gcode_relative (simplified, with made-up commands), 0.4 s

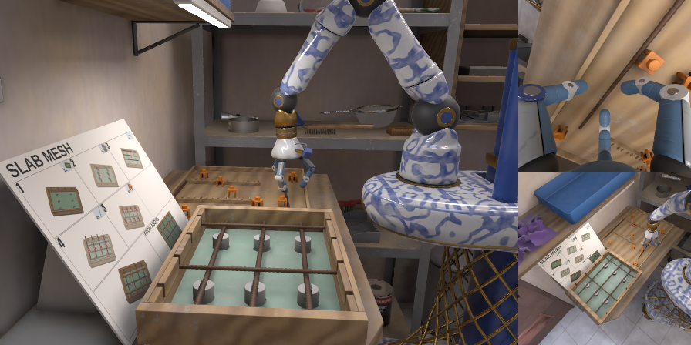R 415 -80 41, -10 -1 -100, 99 9 -10, 52, tips 0 -35 138, 29 17 136, -29 17 136. Base. Camera 448 1049 390, 5 -96 -26, -100 -5 1

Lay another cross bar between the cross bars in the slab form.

G91 G1 X11.4 Y1.1 Z0.1 A0.5 B-4.0 C-1.0 S31.5
M100 (thumb) 0.0 5.1 0.5
M100 (index) -7.2 -4.4 0.6
M100 (middle) 7.6 -4.6 0.6
